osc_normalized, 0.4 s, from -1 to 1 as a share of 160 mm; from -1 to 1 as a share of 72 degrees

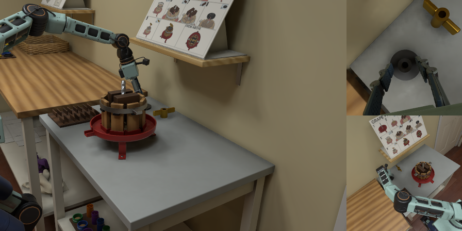R 703 192 37, 30 -16 -94, -45 -89 1, 60. Base. Camera 19 -1106 550, 51 77 -37, 84 -54 5

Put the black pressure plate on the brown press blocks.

[0.004, -0.006, -0.005, 0.000, 0.000, 0.000, 0.13, 0.000, 0.000, 0.000]
